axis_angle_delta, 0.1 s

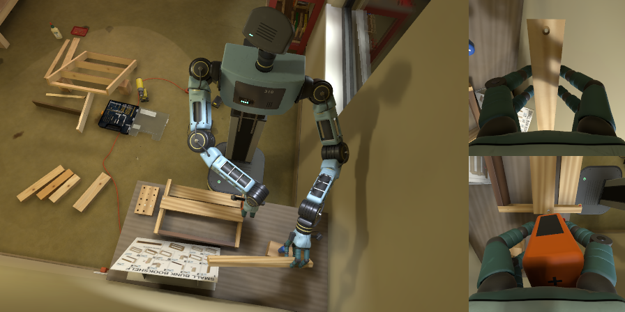R 494 43 232, 0 -5 -100, -100 0 0, 35, tips 19 -21 128, 19 30 130, -19 -1 121, -19 -12 127. L 703 236 331, 79 -6 -61, 60 28 75, 30, tips 19 22 130, 19 -25 130, -19 -25 131, -19 22 130. Base. Camera 795 -77 1441, -41 2 -91, -13 99 8

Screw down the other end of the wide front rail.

right position: -0.1 -0.2 -1.4; rotation: 0.19 0.24 -0.95 1.0; gripper: 1.9; thumb: -0.1 3.7 -2.2; index: 0.0 -5.9 -4.6; middle: 0.0 -2.5 -2.5; ring: 0.0 4.1 -3.7
left position: 0.2 0.0 -0.1; rotation: -0.99 0.16 -0.02 0.3; gripper: 1.6; thumb: 0.0 -3.9 -2.2; index: 0.0 5.6 -5.2; middle: 0.0 5.5 -5.4; ring: 0.0 -5.2 -4.7
base: 0.0 0.0 0.0
